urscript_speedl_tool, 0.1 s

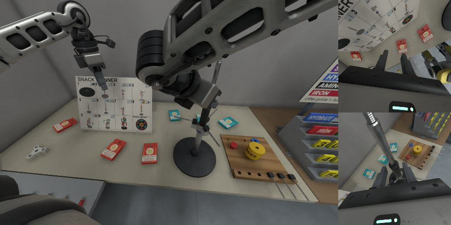R 110 184 275, 61 64 47, 61 0 -79, 42. L -266 205 415, 0 100 0, 64 0 -76, 36. Base. Head 20 40. Camera 507, 0 64 77, 100 0 0

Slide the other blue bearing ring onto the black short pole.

speedl(in_tool([-0.027, 0.089, -0.090, 0.12, 0.47, -0.06]), a=5) # right
rq_move(157) # right
speedl(in_tool([0.000, 0.000, 0.000, 0.00, 0.00, 0.00]), a=5) # left
rq_move(172) # left
set_base([0.000, 0.000, 0.00])
set_head([0.00, 0.00])
